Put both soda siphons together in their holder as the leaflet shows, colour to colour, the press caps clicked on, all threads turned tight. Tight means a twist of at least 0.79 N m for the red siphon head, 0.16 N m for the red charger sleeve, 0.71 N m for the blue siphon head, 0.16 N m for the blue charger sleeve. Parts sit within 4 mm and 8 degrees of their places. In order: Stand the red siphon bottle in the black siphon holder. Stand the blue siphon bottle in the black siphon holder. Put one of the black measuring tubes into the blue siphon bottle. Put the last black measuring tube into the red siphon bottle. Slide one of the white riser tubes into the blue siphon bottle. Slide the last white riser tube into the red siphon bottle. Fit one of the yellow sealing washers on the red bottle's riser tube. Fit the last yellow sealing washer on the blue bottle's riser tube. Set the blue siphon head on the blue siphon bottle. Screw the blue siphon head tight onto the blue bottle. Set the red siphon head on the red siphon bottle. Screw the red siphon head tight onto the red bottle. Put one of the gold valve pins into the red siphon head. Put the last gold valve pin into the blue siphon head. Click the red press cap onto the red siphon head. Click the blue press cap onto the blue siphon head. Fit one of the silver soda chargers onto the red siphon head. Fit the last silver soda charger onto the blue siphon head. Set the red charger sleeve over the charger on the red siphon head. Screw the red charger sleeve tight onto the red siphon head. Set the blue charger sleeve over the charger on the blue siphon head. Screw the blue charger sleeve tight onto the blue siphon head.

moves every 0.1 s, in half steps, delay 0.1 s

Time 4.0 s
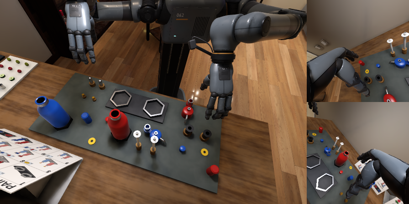C556 R450586364500600501506501400096t517487622i529606624m506607625r482607621e425598451 L551605324499600500494500600096t517513622i529394623m506393625r482393621e628571390

hold
B498500496
B491500484
B483500468
R494498511 L495496509 B475501453
L492494511 B469502441
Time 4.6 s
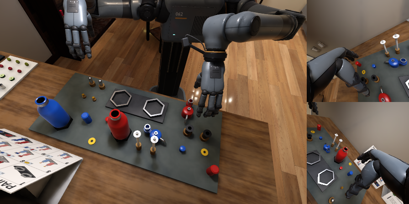C556 R441586379500600502498502400096t517487622i529606623m506607625r482607621e423598468 L539606330499600500501500600096t517513622i529394623m506393625r482393621e621571391

B464502432
R499498506 B461503429
B461503429
L504498500 B462503432
B465502439
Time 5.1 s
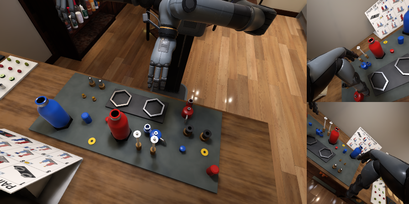C556 R420586433501600501471501404096t517487622i529606623m506607625r482607621e427598522 L502605361499600500528500596096t517513622i529394623m506393625r482393621e596571396

B471502448
R503500495 B478501460
L502504492 B485501474
L503504490 B493500489
R501500489 L505504491 B502500492
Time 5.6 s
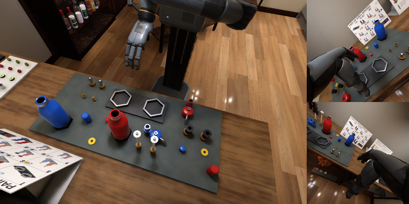C556 R416586462501600500459501409096t517487622i529606623m506607625r482607621e434598548 L487605380499600500540500592096t517513622i529394623m506393625r482393621e586571401

B510500484
R498502495 B517500467
L493502501 B524499451
L491500504 B530499440
R494502503 B534498433
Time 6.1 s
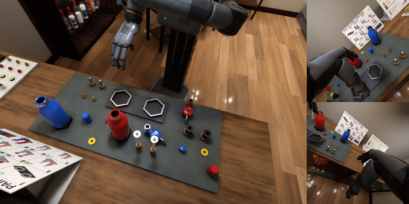C556 R408585469500600501450501414096t517487622i529606623m506607625r482607621e434598553 L470605379499600500550500587096t517513622i529394623m506393625r482393621e574571393

B537498428
R500500500 B540497424
L499500502 B540497424
B538497426
B536497432
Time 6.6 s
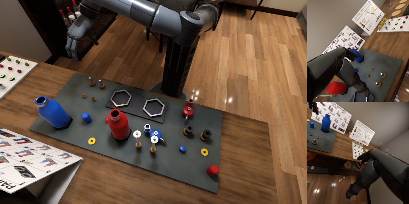C556 R391586493501600501428501430096t517487622i529606623m506607625r482607621e439598567 L426605391499600501571500570096t517513622i529394623m506393625r482393621e531571377

B532498440
R504498500 B527498450
L506498497 B521499462
R505496498 B514499475
R504498497 L504498497 B506499490
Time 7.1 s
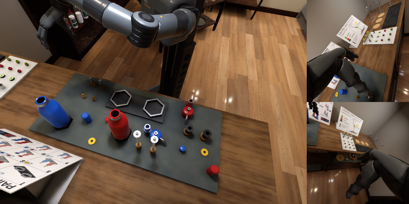C556 R382586514501600500416501446096t517487622i529606623m506607625r482607621e445598578 L397606406500600500583500555096t517513622i529394623m506393625r482393621e494571372

R504498497 L505498498 B501500503
B500500516
B500500529
R498500495 L501500494 B500500541
R498500492 B500500551
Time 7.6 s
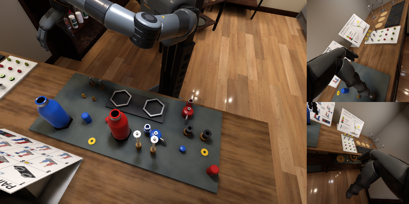C556 R381586506501600500419501442096t517487622i529606623m506607625r482607621e441598575 L401605399499600500581500559096t517513622i529394623m506393625r482393621e495571370

B500500560
B500500567
L503498499 B500500573
L503500499 B500500576
R501500498 B500500578
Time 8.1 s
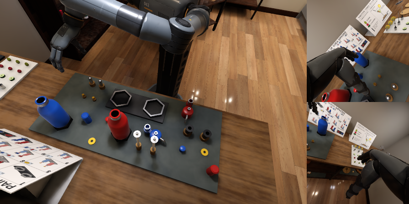C556 R379586464501600501437501422096t517487622i529606623m506607625r482607621e418597546 L428605367499600500562500578096t517513622i529394623m506393625r482393621e529571364

B500500577
B500500575
B500500570
B500500563
B500500554
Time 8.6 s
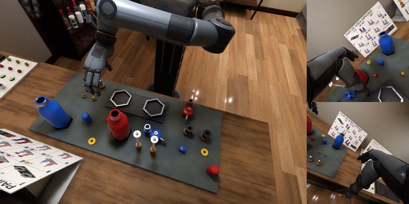C556 R388586427501600501459501409096t517487622i529606623m506607625r482607621e406597519 L459605345499600500541500591096t517513622i529394623m506393625r482393621e555571367

B500500544
R498500504 B500500533
L496498503 B500500521
R498500504 B500500509
R497500505 L496500503
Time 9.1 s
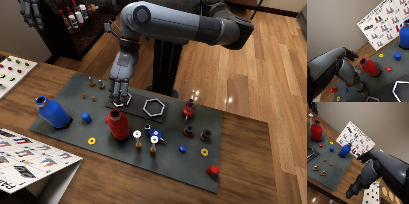C556 R396586409500600501471501404096t517487622i529606623m506607625r482607621e402597499 L477605337499600500528500596096t517513622i529394623m506393625r482393621e572571372

hold
hold
R501500498
hold
hold
